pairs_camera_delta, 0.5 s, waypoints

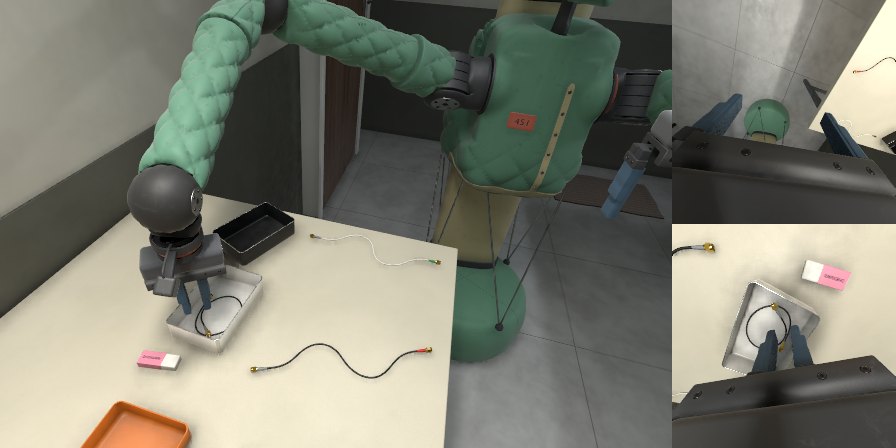R -229 130 624, -4 78 63, -93 19 -30, 20. L 406 -12 472, -4 78 62, -99 -13 11, 110. Camera 1354, 4 -78 -62

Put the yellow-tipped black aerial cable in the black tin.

R: position x=-7 y=+30 z=+26 rotation rx=+0.0 ry=+0.0 rz=+0.0 | L: position x=+0 y=-1 z=+0 rotation rx=+0.0 ry=+0.0 rz=+0.0
